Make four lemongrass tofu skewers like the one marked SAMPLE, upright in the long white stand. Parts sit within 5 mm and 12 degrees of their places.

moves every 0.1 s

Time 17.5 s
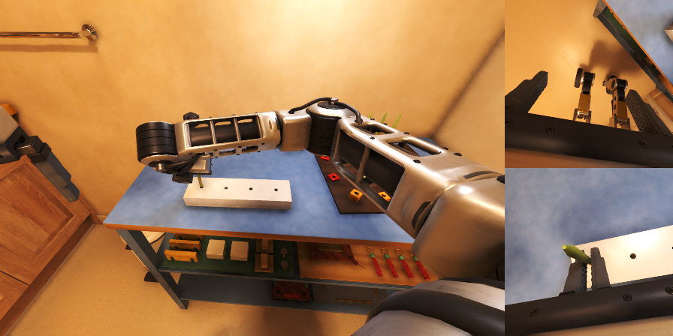C540 R465587349502580560600500496008e535543329 L424553291500600500590500545110e383512233

R500504500
R500505500
hold
hold
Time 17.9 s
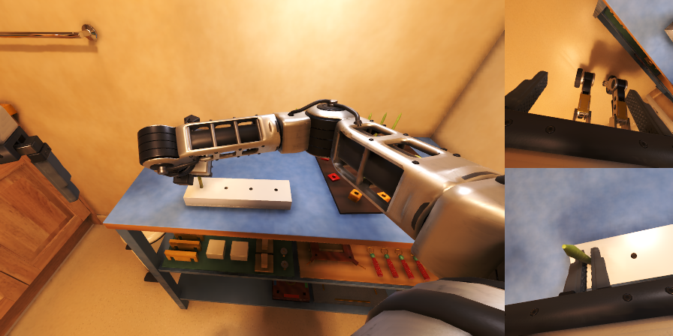C540 R465589349503580560600500496008e535544328 L424553291500600500590500545110e383512233

hold
R500508500
R500515500
R500516500e500505499
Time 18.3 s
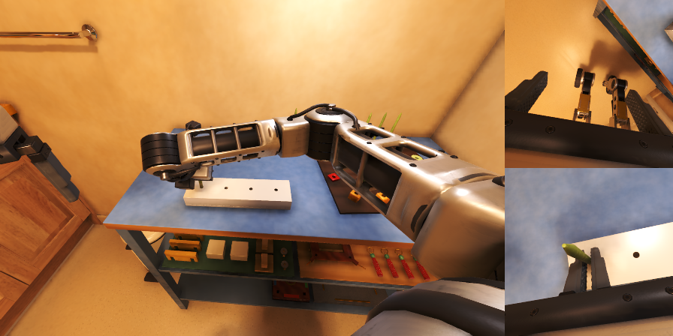C540 R465593349502580560600500496008e535545328 L424553291500600500590500545110e383512233

R500513500e501501500
R500508500e501501500
Re501501500
hold
hold
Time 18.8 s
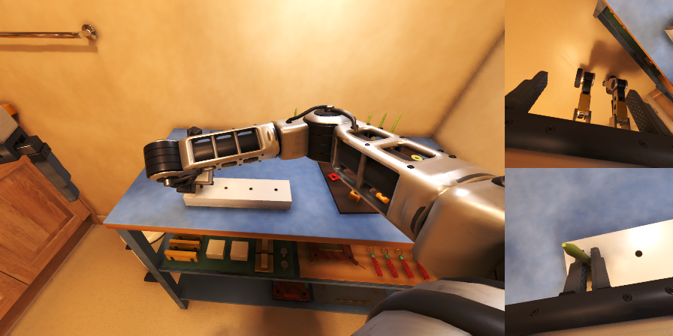C540 R465595349502580560600500496008e535546328 L424553291500600500590500545110e383512233

R500501500500500500538
hold
R500500500
hold
